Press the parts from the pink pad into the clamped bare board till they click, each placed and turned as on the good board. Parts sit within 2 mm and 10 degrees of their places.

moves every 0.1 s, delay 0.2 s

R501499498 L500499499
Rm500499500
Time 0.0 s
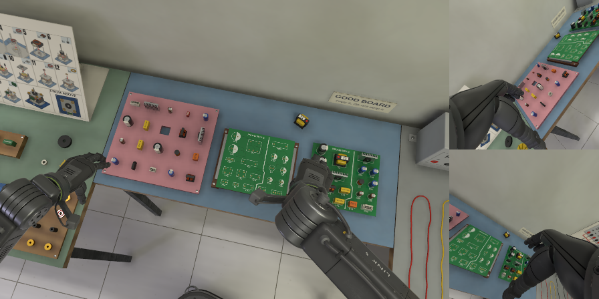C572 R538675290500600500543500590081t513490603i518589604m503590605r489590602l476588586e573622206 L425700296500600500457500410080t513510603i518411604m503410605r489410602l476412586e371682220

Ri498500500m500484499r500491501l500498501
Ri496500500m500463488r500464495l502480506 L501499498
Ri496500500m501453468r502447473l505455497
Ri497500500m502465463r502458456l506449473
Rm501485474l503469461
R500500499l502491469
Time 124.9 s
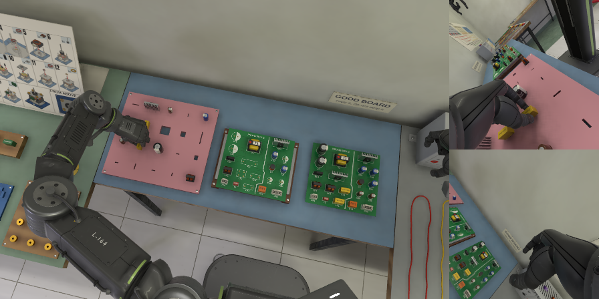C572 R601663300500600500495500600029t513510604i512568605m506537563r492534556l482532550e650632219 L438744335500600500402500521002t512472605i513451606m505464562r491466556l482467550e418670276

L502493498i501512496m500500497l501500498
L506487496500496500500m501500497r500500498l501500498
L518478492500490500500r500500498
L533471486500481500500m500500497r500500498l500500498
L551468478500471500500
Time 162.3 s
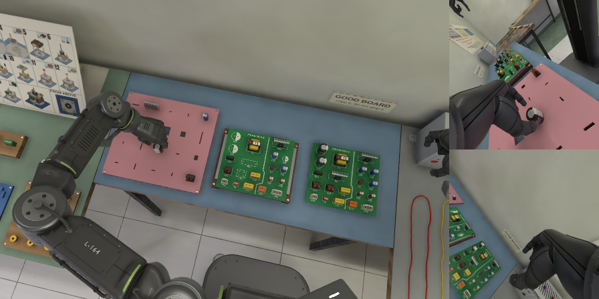C572 R600663300500600500495500600029t513510604i512568605m506537563r492534556l482532550e650632219 L452737332500600500402500521020t512483605i512438605m506464562r492466556l482467550e415671271

hold
L500504499
L500508499
L500510500
L501510500t500497500i500502500
L501507499t500495500i500505500
L501505499t500495500
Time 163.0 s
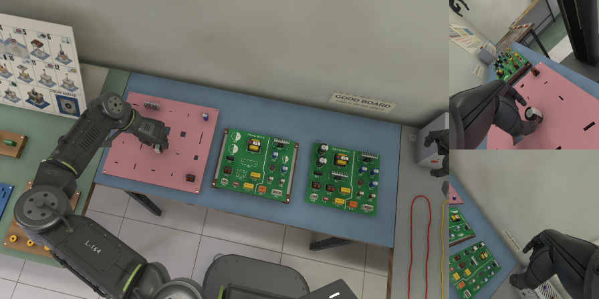C572 R600663300500600500495500600029t513510604i512568605m506537563r492534556l482532550e650632219 L452739332500600500402500521020t512483605i512438605m506464562r492466556l482467550e415672272

Lt500495500i500505500
Lt500495500i500505500
Lt500501500i500503500
L500498499t501496499i501504499
L501494499500499500500t501490497i502509497m500500498r500500498l500500498
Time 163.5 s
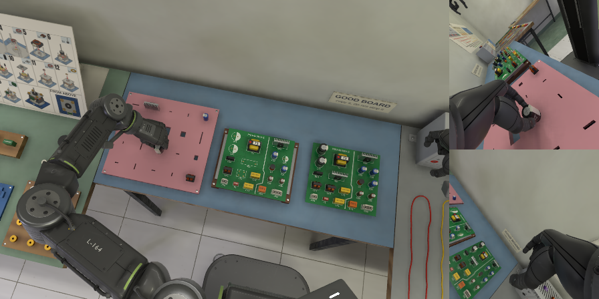C572 R600663300500600500495500600029t513510604i512568605m506537563r492534556l482532550e650632219 L452741332500600500402500521012t512478605i512444606m506464562r492466556l482467550e416672273

L504487499500496500500t501486496i502512496m500500497l501500498e497494497
L514477499500488500500r500500497
L527469499500478500500m500500497l501499498
L541465499500466500500r500500498
L553465499500456500500m500500497r500500498l500500498
L561472499501450500500
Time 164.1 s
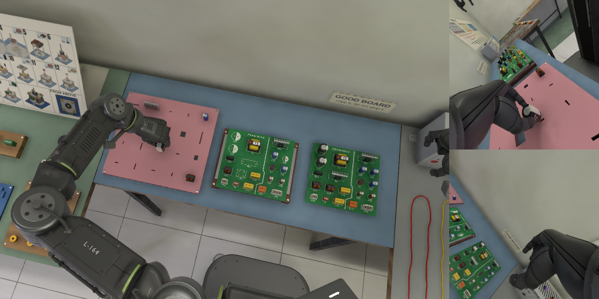C572 R600663300500600500495500600029t513510604i512568605m506537563r492534556l482532550e650632219 L455736333500600500401500511010t513477604i513445605m506464559r492466553l483467548e414670270

L565480499501446499500m500500497r500500498l500500498
L567488498501446499500
L567493498502446498500m500500498r500500498l500500498e512490521
L568495498502447498500e524487538
L567496499503447498500e533485549
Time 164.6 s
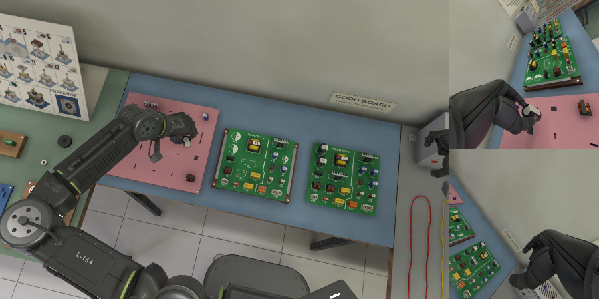C572 R600663300500600500495500600029t513510604i512568605m506537563r492534556l482532550e650632219 L476727333497600498413496451010t513477604i513445605m506464554r492466550l482467545e412669266

L562497500503450498500i502512497m500499499r500499499l500499499
L554499501504455498500
L541505500503467498500
L526512500503479498500
L514519499502489499500r499499499l500499499
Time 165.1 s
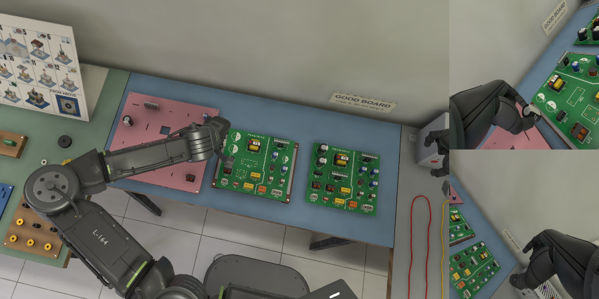C572 R601663300500600500495500600029t513510604i512568605m506537563r492534556l482532550e650632219 L500726332499600498462497408010t513476604i513445605m506463553r492466548l482466543e424664283

L505524499
L501523499
L500520499
L500513499
hold
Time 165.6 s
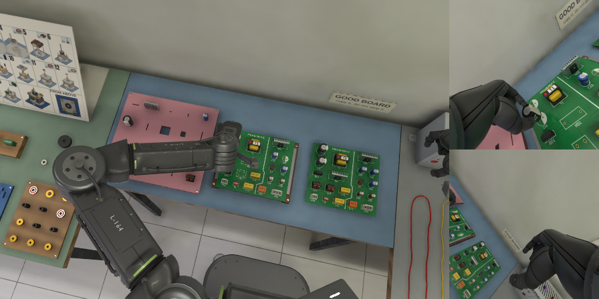C572 R601663300500600500495500600029t513510604i512568605m506537563r492534556l482532550e650632219 L507734333500600500480500402010t513476604i513445605m506463553r491465547l482465542e432668291

hold
hold
hold
hold
hold
L499499499
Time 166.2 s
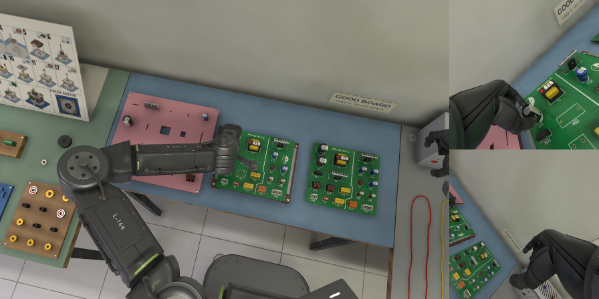C572 R601663300500600500495500600029t513510604i512568605m506537563r492534556l482532550e650632219 L507737332500600500480500402010t513476604i513445605m506463553r491465547l482465542e432669291

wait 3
L499500499501499499500
L498501499502498499500
L498502499t502488497r500499500
L499503499
L499504499
L500504499
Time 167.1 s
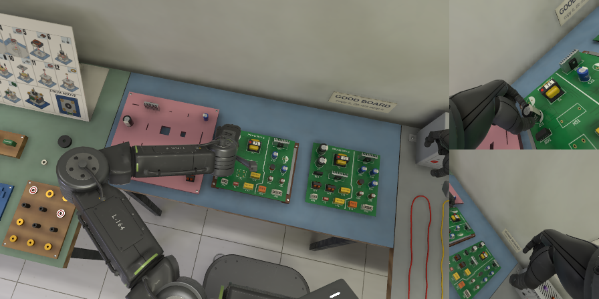C572 R601663300500600500495500600029t513510604i512568605m506537563r492534556l482532550e650632219 L506737332501600502482502402010t513477604i513445605m506463553r491464547l482465542e431669291

hold
hold
hold
L500501499t502485496i502515495l500500501e501498501
L500503499t503477492i504523491e502497502
L500505499t503475490i504525489e502499502
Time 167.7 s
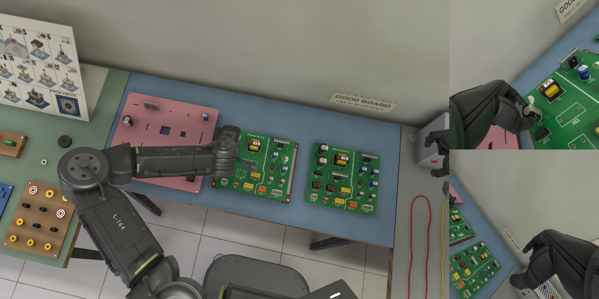C572 R601663300500600500495500600029t513510604i512568605m506537563r492534556l482532550e650632219 L506738332501600502482502402010t513477604i513445605m506463553r491464547l482465542e432670291

L500507499
L501509499t503475490i496525488
L500510499
Lt507475491i503524490
hold
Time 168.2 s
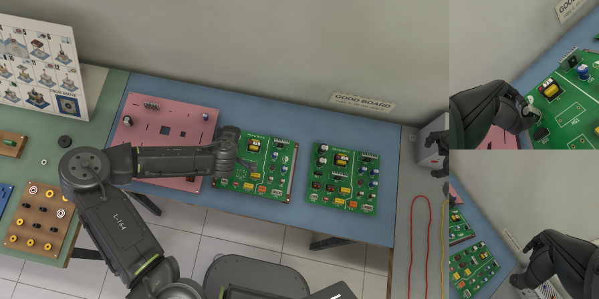C572 R601663300500600500495500600029t513510604i512568605m506537563r492534556l482532550e650632219 L507739332501600502482502402009t511476604i514446605m506463553r491464547l481465543e432669291

Lt505475490
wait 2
L498503499t502487496i502513496
L498498499t501500500i500501500
L498494499t501501500i500499500
L498489499t500502500i500499500
L498482498499500500500t500502500i500499500
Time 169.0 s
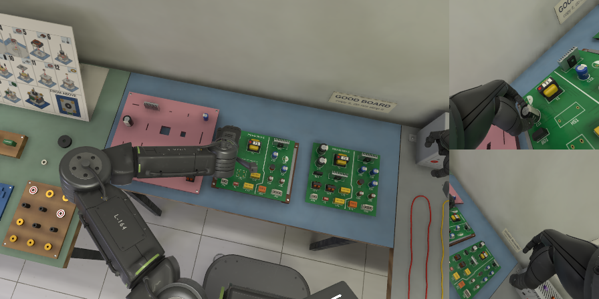C572 R601663300500600500495500600029t513510604i512568605m506537563r492534556l482532550e650632219 L507739332501600502482502402011t510477604i512444605m506463553r491464547l481465543e432670291

L496478496t500502500i500498500
L487480489t500503500i500497500
L475484481499501501500t502501501i500499500m499501510r500503508l501502507
L460491470t502496500i501505499m499501509
L447497461499502501500t501499501i500501501m500500507
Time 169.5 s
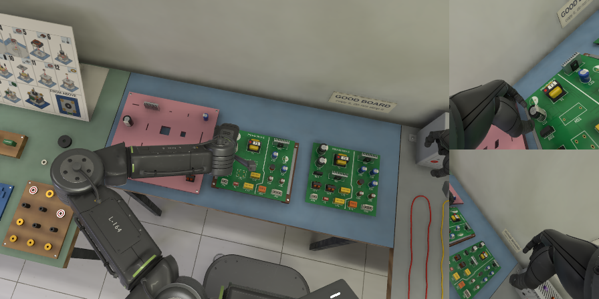C572 R601663300500600500495500600029t513510604i512568605m506537563r492534556l482532550e650632219 L504733331501600501482501402016t511481604i512441605m506463553r491464548l481465543e430667289

L441504456t501493499i501506499l500500501
L440511455499502500500t501501500i500498500
L449516461m500500501
L460520469t500503501i499497501
L475519480l500500501
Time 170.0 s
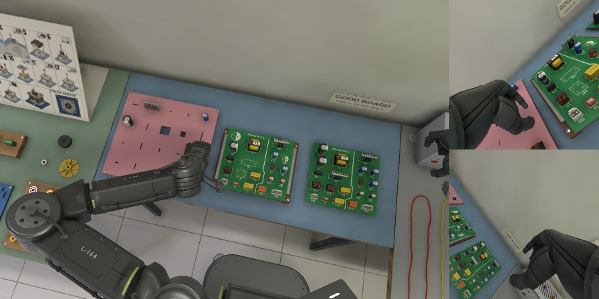C572 R600663300500600500495500600029t513510604i512568605m506537563r492534556l482532550e650632219 L485733317500600500480500402011t513477604i513444605m506463562r491467555l482467550e413670268

L486516489
hold
L498505497
hold
hold
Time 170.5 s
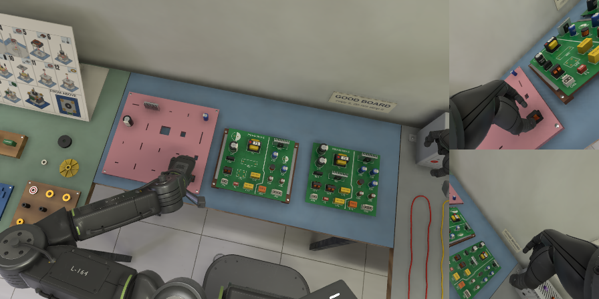C572 R601663300500600500495500600029t513510604i512568605m506537563r492534556l482532550e650632219 L476739311500600500479500402014t513479605i512442606m506464562r491467555l482467550e407673253

L500500499
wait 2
L500505499
L500510499
L500513499
L500512499t500496500i500504500
